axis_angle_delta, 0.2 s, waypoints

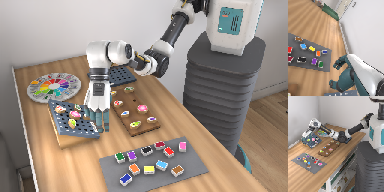R 655 -256 123, 0 -1 -100, 91 41 -1, 40, tips 15 19 124, 24 74 125, 6 75 125, -10 40 66, -21 39 59. Base. Camera 1201 128 703, -74 -34 -58, -42 91 1

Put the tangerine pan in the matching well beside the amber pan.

position: 2.1 5.1 -0.6; rotation: 0.01 0.01 1.00 10.0; gripper: 4.1; thumb: 0.0 0.0 0.0; middle: 0.0 -0.1 0.0; little: 0.0 0.0 0.0
